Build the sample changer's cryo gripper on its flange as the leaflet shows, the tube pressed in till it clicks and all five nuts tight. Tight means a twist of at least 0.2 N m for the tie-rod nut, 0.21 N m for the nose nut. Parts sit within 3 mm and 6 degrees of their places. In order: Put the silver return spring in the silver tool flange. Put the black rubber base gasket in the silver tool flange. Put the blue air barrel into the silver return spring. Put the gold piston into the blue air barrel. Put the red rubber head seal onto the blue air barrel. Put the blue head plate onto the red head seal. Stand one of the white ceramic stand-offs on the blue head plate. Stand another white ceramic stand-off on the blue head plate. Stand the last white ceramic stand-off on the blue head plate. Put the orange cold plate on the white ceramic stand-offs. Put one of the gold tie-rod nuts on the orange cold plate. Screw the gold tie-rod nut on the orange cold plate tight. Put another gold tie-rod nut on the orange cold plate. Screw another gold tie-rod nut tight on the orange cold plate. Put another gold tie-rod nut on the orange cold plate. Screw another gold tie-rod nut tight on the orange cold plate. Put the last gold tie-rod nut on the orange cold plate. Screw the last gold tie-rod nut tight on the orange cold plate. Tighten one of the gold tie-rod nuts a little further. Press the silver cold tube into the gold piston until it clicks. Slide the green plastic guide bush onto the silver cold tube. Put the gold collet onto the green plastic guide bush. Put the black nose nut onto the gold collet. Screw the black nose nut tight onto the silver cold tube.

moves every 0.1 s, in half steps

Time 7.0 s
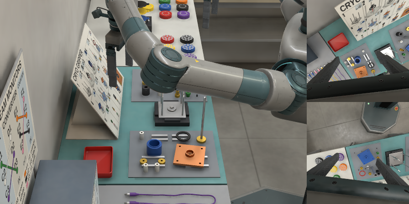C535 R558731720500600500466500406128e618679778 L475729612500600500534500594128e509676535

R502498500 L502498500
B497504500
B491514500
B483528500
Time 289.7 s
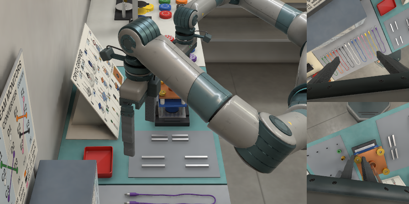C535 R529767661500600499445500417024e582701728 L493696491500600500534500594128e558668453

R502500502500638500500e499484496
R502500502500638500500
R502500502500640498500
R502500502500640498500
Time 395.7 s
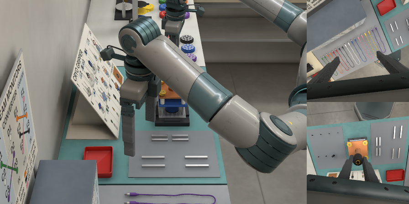C535 R520739651500600501468501405031e574685715 L493696491500600500534500594128e558667453

R502520502500646500500e508478498
R502518502500646500500e508480498
R502518502500646500500e508480498
R502518502500644500500e507478496
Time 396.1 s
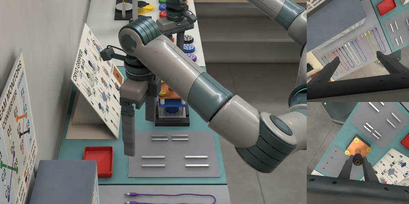C535 R520739651500600501414500449031e575680715 L493696491500600500534500594128e558667453

R502518502500644500500e507478496
R502518502500642500500e504488499
R502518502500642500500
R502518502500642500500
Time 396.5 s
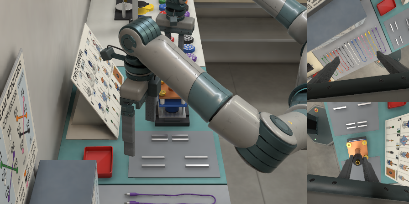C535 R519739651500600500407500536031e577675714 L493696491500600500534500594128e558667453

R502518502500644500500
R504518501500644500500
R504518501500644500500e508470488
R504518501500644500500e509466486
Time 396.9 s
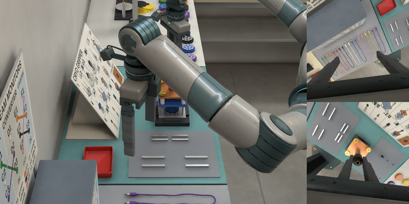C535 R519740651500600500462500592031e578671713 L493696491500600500534500594128e558667453

R504518501500646500500e509466484
R504518501500646500500e506466482
R504516501500646500500e506466480
R502516502500644500500e506464478
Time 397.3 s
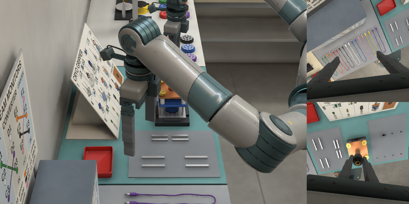C535 R519740651499600500541500591031e581664710 L493696491500600500534500594128e558667453

R502516502500644500500e507464476
R502514502500646500500e507462474
R502512502500646500500e508460470
R502512502498646500500e507458468
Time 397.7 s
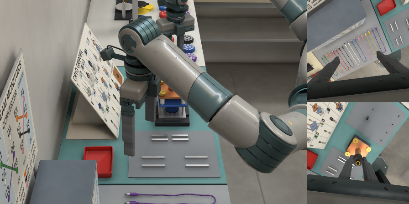C535 R520740651500600501594500533030e583657706 L493696491500600500534500594128e558667453

R502512502500640500500
R502512502500604500500
R502512502500560500500
R502512502500526500500
